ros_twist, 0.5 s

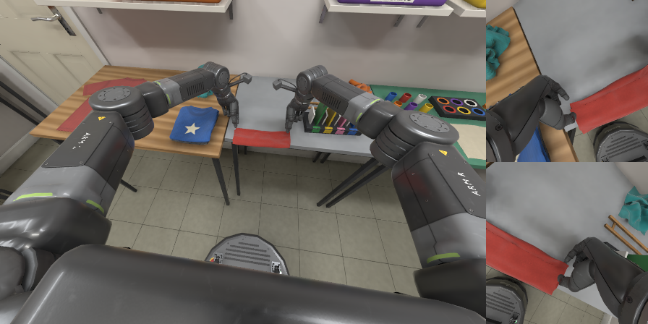R 614 -106 40, -45 5 -89, 89 0 -45, 18, tips 15 23 124, 15 70 125, 7 43 74, -10 40 66, -21 39 59. L 617 117 39, -44 -22 -87, -89 0 45, 18, tips 15 -24 124, 15 -70 126, 7 -44 74, -10 -40 66, -21 -39 59. Base. Head 8 54. Camera 100 10 556, 52 8 -85, 14 -99 -1

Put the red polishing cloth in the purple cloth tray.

right_twist: {linear: {x: -0.009, y: -0.001, z: 0.043}, angular: {x: 0.14, y: -0.42, z: -0.05}}
right_gripper: {position: 0.018}
right_thumb: {thumb_x: 0.000, thumb_y: 0.000, thumb_z: 0.000}
right_index: {index_x: 0.000, index_y: 0.000, index_z: 0.000}
right_middle: {middle_x: 0.000, middle_y: 0.000, middle_z: 0.000}
right_ring: {ring_x: 0.000, ring_y: 0.000, ring_z: 0.000}
right_little: {little_x: 0.000, little_y: 0.000, little_z: 0.000}
left_twist: {linear: {x: -0.015, y: 0.001, z: 0.045}, angular: {x: 0.06, y: -0.44, z: -0.02}}
left_gripper: {position: 0.018}
left_thumb: {thumb_x: 0.000, thumb_y: 0.000, thumb_z: 0.000}
left_index: {index_x: 0.000, index_y: 0.000, index_z: 0.000}
left_middle: {middle_x: 0.000, middle_y: 0.000, middle_z: 0.000}
left_ring: {ring_x: 0.000, ring_y: 0.000, ring_z: 0.000}
left_little: {little_x: 0.000, little_y: 0.000, little_z: 0.000}
cmd_vel: {linear: {x: 0.000, y: 0.000}, angular: {z: 0.000}}
head: {pan: 0.00, tilt: 0.00}
